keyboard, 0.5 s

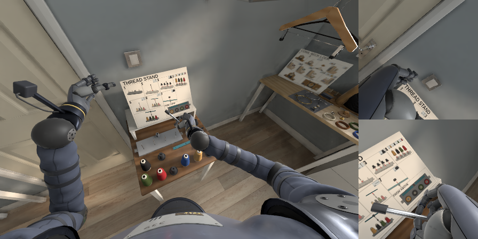R -13 500 400, -72 54 43, 55 7 83, 0, tips 17 35 106, 21 54 107, 7 45 63, -10 43 56, -22 42 51. L -275 243 376, 55 3 83, 83 -11 -55, 96, tips 15 12 123, 21 -106 124, 4 -106 125, -13 -107 122, -28 -104 102. Base. Camera 766, 0 77 63, 100 0 0

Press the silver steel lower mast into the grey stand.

R> a18 r2 s32 i11 q6 j15 thumb 1 3 -3 index 1 -3 -2
